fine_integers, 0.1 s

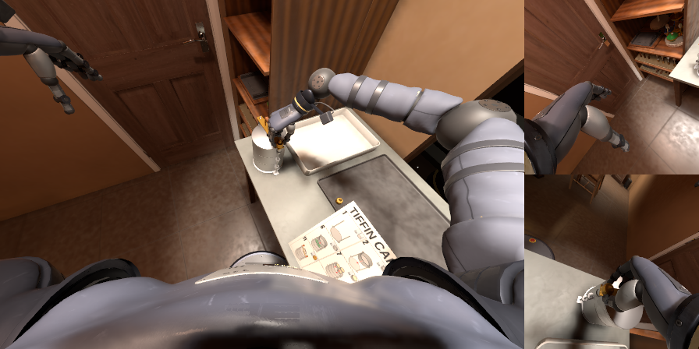R 526 -62 1010, -1 0 -100, -19 98 0, 11, tips 14 28 125, 17 63 125, 7 45 69, -10 42 62, -22 40 56. L 480 401 1242, 0 0 -100, -100 0 0, 96, tips 15 12 123, 21 -106 124, 4 -106 125, -13 -107 122, -28 -104 102. Base. Camera 118 0 1485, 51 0 -86, 0 -100 0
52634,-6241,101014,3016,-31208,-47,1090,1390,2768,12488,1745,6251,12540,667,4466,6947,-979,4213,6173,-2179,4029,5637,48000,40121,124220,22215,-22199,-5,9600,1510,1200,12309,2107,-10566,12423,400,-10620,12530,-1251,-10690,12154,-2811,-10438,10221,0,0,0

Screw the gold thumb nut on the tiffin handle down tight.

52597,-6272,101063,3005,-31213,-44,916,1582,2622,12384,1509,6396,12438,667,4460,6862,-984,4208,6087,-2156,4031,5652,47975,40102,124237,22219,-22203,-2,9600,1510,1200,12309,2107,-10566,12423,400,-10620,12530,-1251,-10690,12154,-2811,-10438,10221,-3,0,-5
